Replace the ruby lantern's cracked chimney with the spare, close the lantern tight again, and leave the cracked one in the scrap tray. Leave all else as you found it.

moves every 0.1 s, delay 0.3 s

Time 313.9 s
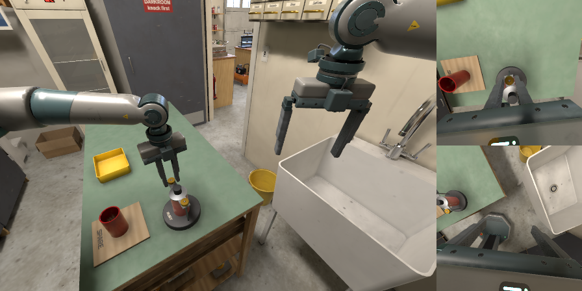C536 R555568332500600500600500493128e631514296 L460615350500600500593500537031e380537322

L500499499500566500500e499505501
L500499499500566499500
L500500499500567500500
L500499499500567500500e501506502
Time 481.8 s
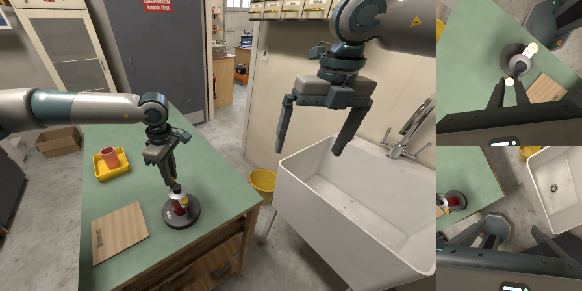C536 R555567333500600500600500493128e630514296 L460614350500600500466500406024e380538323

L499499500500540500500
L499499500500540500500
L499499500500539500500
L499499500501532500500e501502501
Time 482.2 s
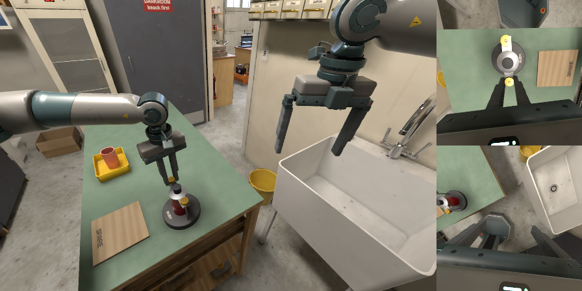C536 R555567333500600500600500493128e630514296 L460614350500600500415500447024e379539323

L499499499501523500500
L500499498500516500500
L499499498500514500500
L499499498500513500500
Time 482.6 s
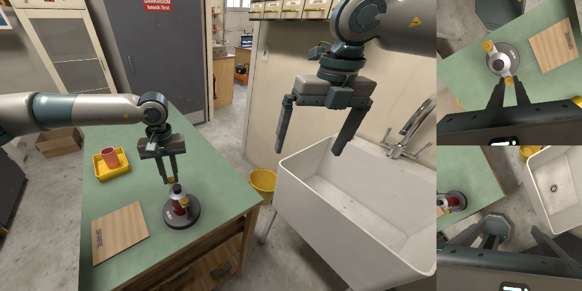C536 R555567333500600500600500493128e630514296 L460614351501600500402500480024e379541323

L499499498500515500500
L499499498500522500500
L500499499500498500500
hold
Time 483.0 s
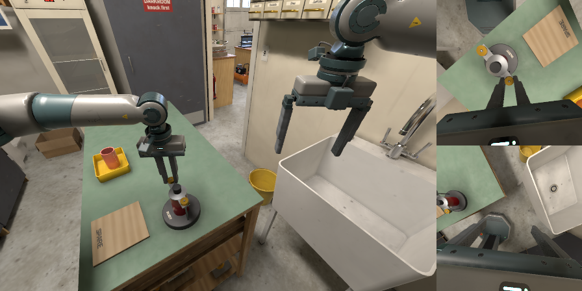C536 R555567332500600500600500493128e630514296 L459614351501600500400501499024e379541323

hold
hold
hold
L499499499500499500511
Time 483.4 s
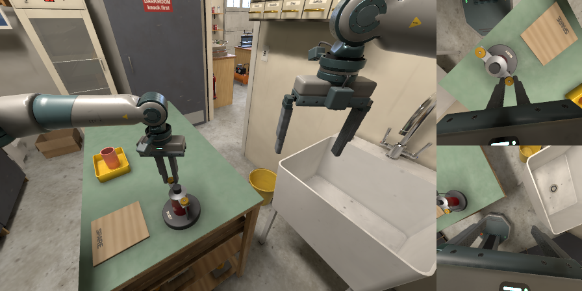C536 R555567332500600500600500493128e630514296 L460614351501600500400501499024e379542323

hold
hold
hold
hold
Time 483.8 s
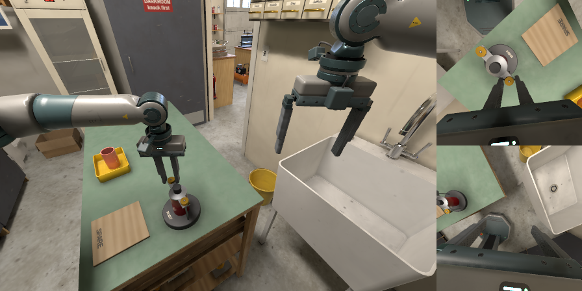C536 R555567333500600500600500493128e630514296 L459614351501600500400501498035e379542323

hold
L500489499
L500477499
L499466498e502480497
L497462494500500501510
L490463483
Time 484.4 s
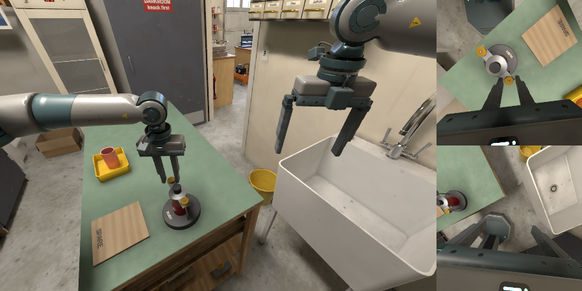C536 R555567332500600500600500493128e630514296 L459611351501600500400501497035e379540322

L481466470500500500515
L473471459
L468474453500500500510
L468477452
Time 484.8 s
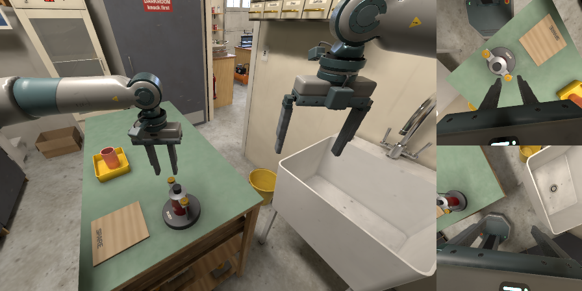C536 R555567332500600500600500493128e630514296 L458601348500600500400500497055e378534321

L469479455500500501505e470493467
L475483462e476494472
L481487471e482495478
L489492482
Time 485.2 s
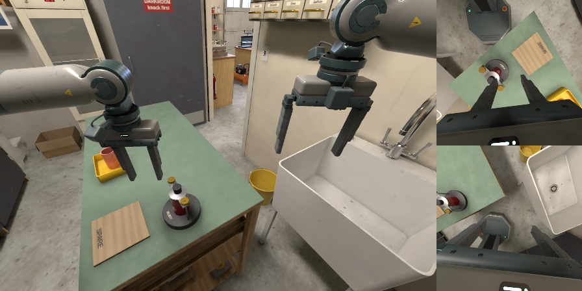C536 R555567333500600500600500493128e631514297 L448592333501600501400501497070e367532311

hold
L499498497499500500500
hold
hold
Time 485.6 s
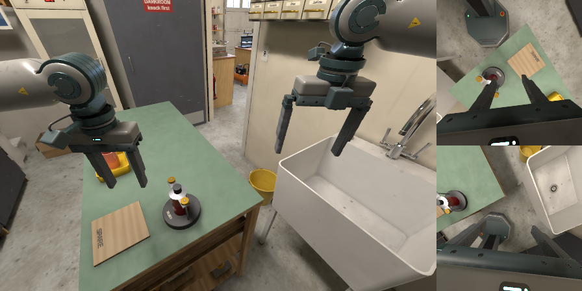C536 R555567333500600500600500493128e631514297 L441588324500600501400500497070e360530302

hold
hold
hold
hold
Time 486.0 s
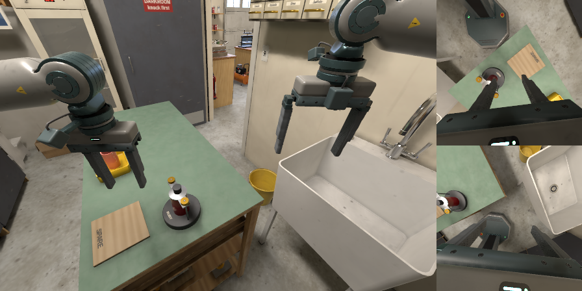C536 R555568333500600500600500493128e630514297 L441588324500600500400500497070e360530301

hold
hold
hold
hold
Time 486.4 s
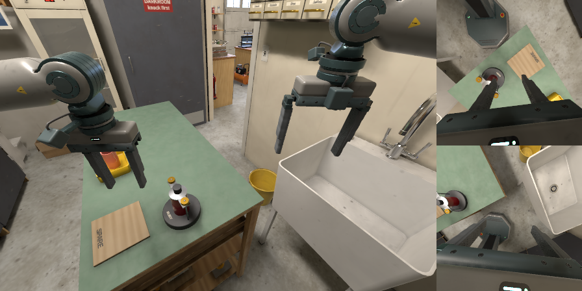C536 R555567333500600500600500493128e630514297 L441588324500600500400500497070e360530301

hold
hold
hold
hold
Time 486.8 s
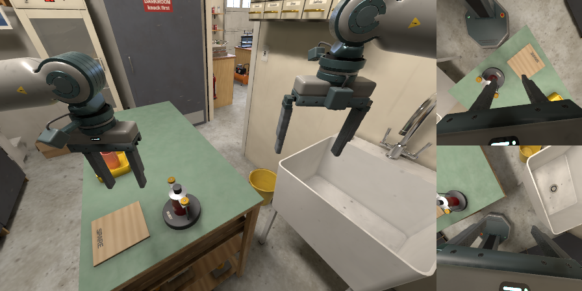C536 R555567333500600500600500493128e630514297 L441588324500600500400500497070e360530301

done
